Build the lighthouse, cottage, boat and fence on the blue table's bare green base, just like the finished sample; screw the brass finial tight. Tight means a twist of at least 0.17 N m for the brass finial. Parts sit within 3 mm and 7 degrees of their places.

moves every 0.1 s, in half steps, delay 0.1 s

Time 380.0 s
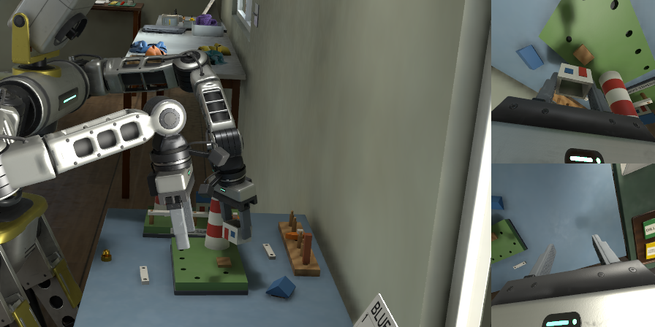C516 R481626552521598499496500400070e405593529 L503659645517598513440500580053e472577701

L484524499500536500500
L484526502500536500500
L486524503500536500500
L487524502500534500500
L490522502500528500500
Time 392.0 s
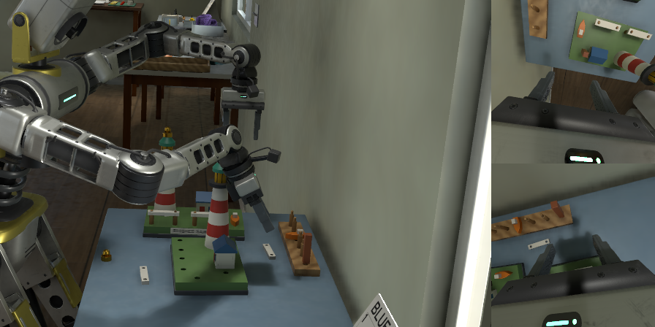C516 R523653650551586505509500400072e456609587 L503626735500600500400500495068e440569770

R590520536502500472500
R576516531502500474500
R554510521502500480500
R531508511501500487500
R513504504501500493500
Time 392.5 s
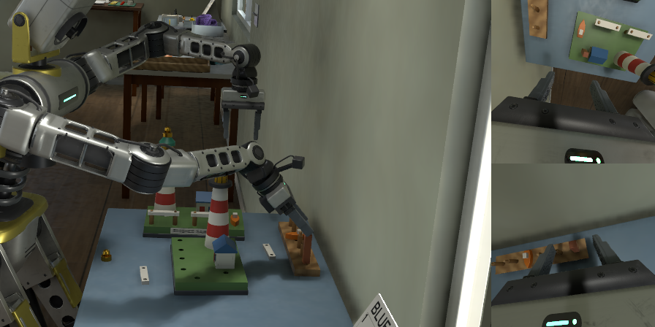C516 R545657658568573506509500400072e456610604 L503626735500600500400500495068e440569770

R504502501
hold
hold
R499500501
hold
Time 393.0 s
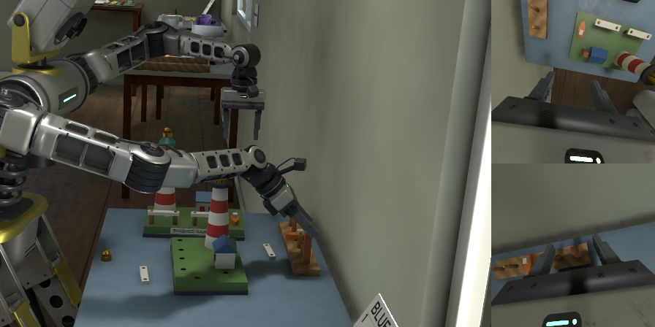C516 R547657659570571506509500400072e456611606 L503626735500600500400500495068e440569770

hold
hold
R500520500500500500464
R499540501
R499552501
R500554500e493512519
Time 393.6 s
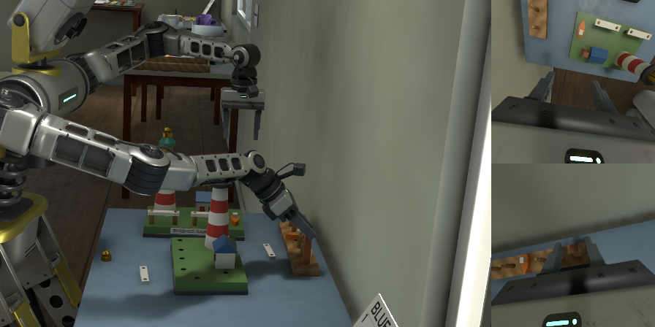C516 R547662659570571506509500400036e456613607 L503626735500600500400500495068e440569770

R500550500e496506518
R500540500
R499524499
hold
R500500500
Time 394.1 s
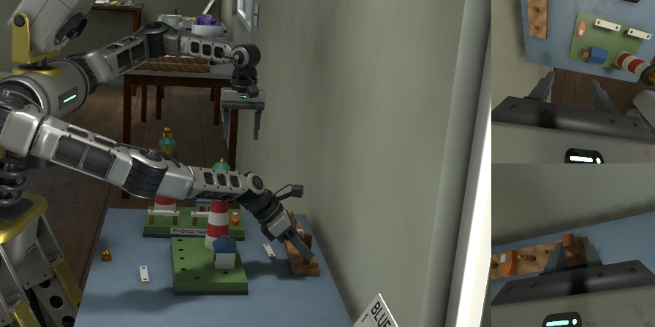C516 R547673659570571506509500400036e454615612 L503626735500600500400500495068e440569770

hold
R500500500500500500464
hold
hold
R500500500
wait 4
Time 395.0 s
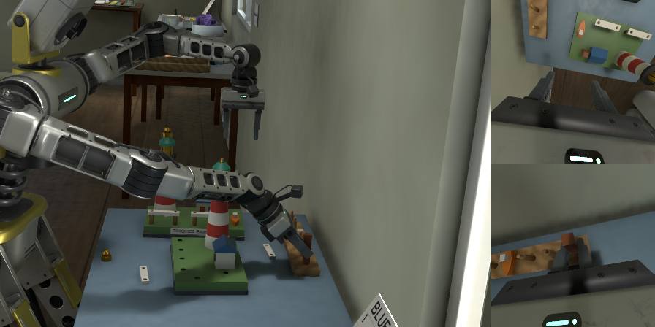C516 R547674659570571506509500400015e454616612 L503626735500600500400500495068e440569770

R500498500
R500482500
R500468500
R499462501500490500500
R499464501499480501500
R499462499500474500500
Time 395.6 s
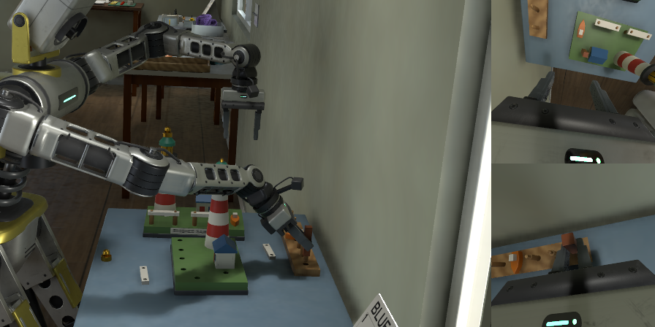C516 R547668659570571508511500401015e455613608 L503626735500600500400500495068e440569770

R494458497500468500500
R490456490500464500500
R485458483500464500500
R481464476500464500500
R475468474501464501500
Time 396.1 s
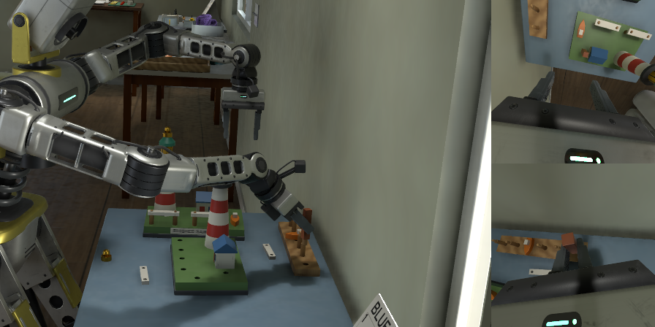C516 R544657657565571528540499408015e457609592 L503626735500600500400500495068e440569770

R472472471501464501500
R471476467500464500500
R467480465500464500500
R462484464500464500500
R460488461500464500500
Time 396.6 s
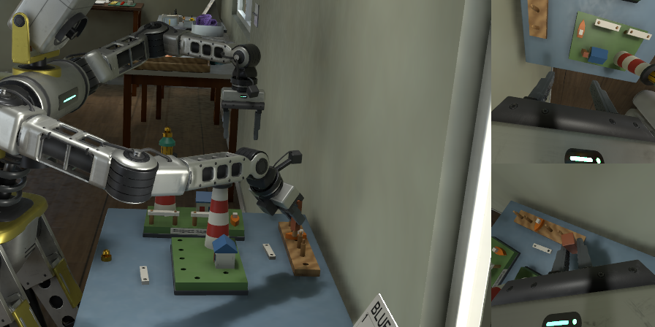C516 R537649649552571548568500427015e453606575 L503626735500600500400500495068e440569770

R458490463500464500500
R454494464499462501500
R450498463499462501500
R445502464500464500500
R443508470500464500500
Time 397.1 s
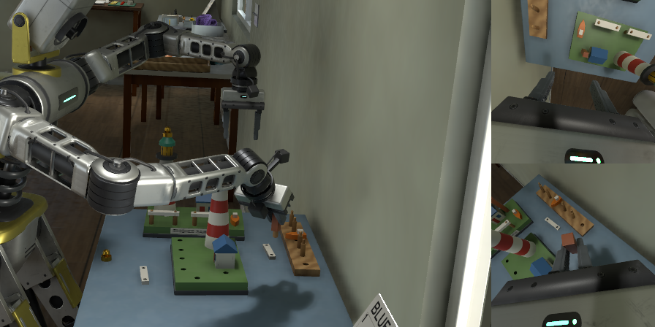C516 R524646638532571563589500455015e447608563 L503626735500600500400500495068e440569770

R440516476500464500500
R439526480501464501500
R440538490500464503500
R445548500499464501500
R453554508500466500500
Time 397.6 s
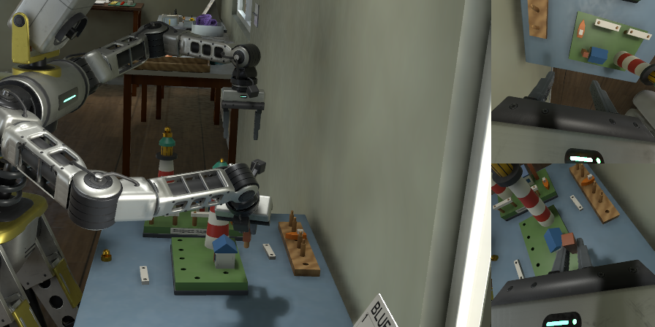C516 R508652632509570570599500487015e441612557 L503626735500600500400500495068e440569770

R461554512500468500500
R473546510500476500500
R487534507500486500500
R494520503500492500500
hold
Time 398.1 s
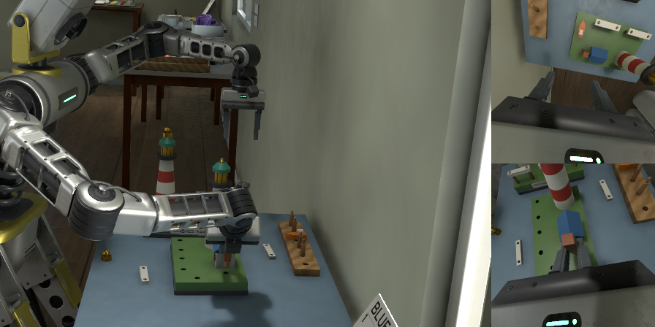C516 R499664635492570571599500511015e441618561 L503626735500600500400500495068e440569770

hold
hold
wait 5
R500504500
R500508500497502500500
R500510500
